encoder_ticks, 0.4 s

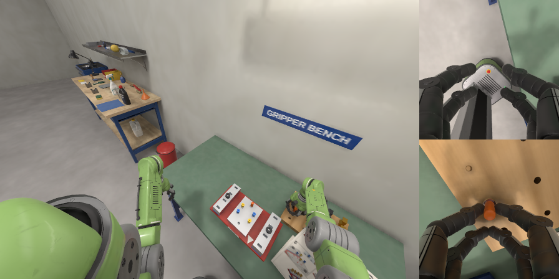R joints 12 41 10 23 155 87 -76, 618 -314 51, 1 0 -100, -78 -62 -1, 11, tips 19 -12 146, 18 14 146, -18 5 147, -18 -7 147. L joints 30 -35 76 70 124 143 -131, 376 367 209, 0 0 -100, 71 -71 0, 33, tips 18 24 147, 18 -25 147, -18 -25 147, -18 25 146. Torso joints 843. Base. Camera 114 28 900, 72 25 -64, 33 -94 0
2188,2516,2156,2312,3809,3038,1182,11,19,-12,146,18,14,146,-18,5,147,-18,-7,147,2392,1648,2913,2839,3460,3674,556,33,18,24,147,18,-25,147,-18,-25,147,-18,25,146,843,0,0,2048

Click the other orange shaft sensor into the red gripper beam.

2179,2361,2356,2402,3733,3217,1116,0,19,2,140,18,-5,137,-18,-15,135,-18,12,137,2392,1648,2913,2840,3460,3674,555,32,18,25,147,18,-25,147,-18,-24,147,-18,25,146,844,0,0,2048
